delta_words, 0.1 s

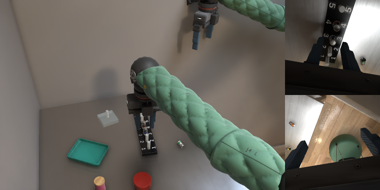R 233 480 983, 0 100 0, 58 0 82, 110. L 11 640 679, 0 100 0, 99 0 17, 36. Camera 697, 0 60 80, 100 0 0

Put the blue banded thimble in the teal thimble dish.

R right 0 tipaway 0 L down 9 tipaway 0
